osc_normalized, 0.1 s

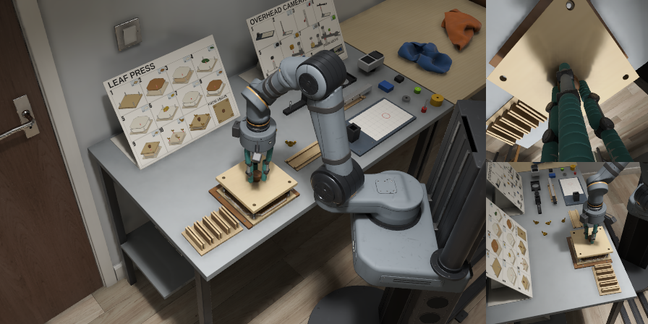R 426 -151 894, -1 -1 -100, -71 -71 1, 30. Base. Camera 376 953 2057, 6 -70 -71, -100 -9 1

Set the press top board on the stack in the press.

[0.000, 0.000, -0.018, -0.012, -0.014, 0.000, 0.69, 0.000, 0.000, 0.000]
